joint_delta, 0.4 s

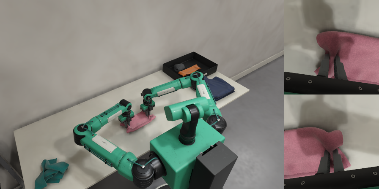R joints 98 32 -108 100 -85 76 -116, 581 -127 879, -1 0 -100, 4 -100 0, 9. L joints 94 26 -102 98 92 -79 74, 578 65 880, 1 0 -100, 4 -100 0, 12. Torso joints 574. Base. Camera -335 492 2039, 64 -40 -65, -55 -83 -3

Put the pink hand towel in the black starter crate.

R518501515495520523493491 L517501517495519478492495 B500500500
